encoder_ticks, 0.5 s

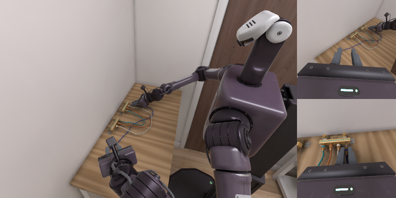R joints 54 45 -79 98 -10 -41 -98, 638 -108 34, 80 21 -57, 25 -97 0, 10. L joints -37 49 65 130 -71 14 -113, 416 351 236, 71 -50 -50, -57 -82 0, 28. Torso joints 728. Base. Camera 153 578 730, 37 -70 -61, -87 -49 3
2657,2563,1144,3166,1935,1582,937,10,1632,2610,2788,3526,1242,2210,762,28,728,0,0,2048

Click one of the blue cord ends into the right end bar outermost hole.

2657,2555,1159,3142,1915,1617,959,0,1632,2610,2788,3526,1242,2210,762,28,728,0,0,2048
